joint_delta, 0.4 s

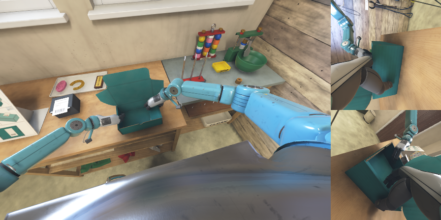R joints 55 30 -77 84 73 -40 -51, 490 -57 47, 31 2 -95, 1 100 2, 49, tips 15 15 125, 21 80 125, 4 78 126. L joints 38 47 -67 89 106 -22 -113, 484 157 35, 65 -19 -73, 17 98 -10, 3, tips 15 -38 123, 23 -57 125, 5 -56 125. Torso joints 416. Base. Head -15 57. Camera 102 -18 609, 52 -14 -84, -27 -96 0

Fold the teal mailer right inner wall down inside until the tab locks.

R476514500502447553499492t500508500i500500501m500499499 L495492502487506492485497t503475489i497518492m500510496 B500500500
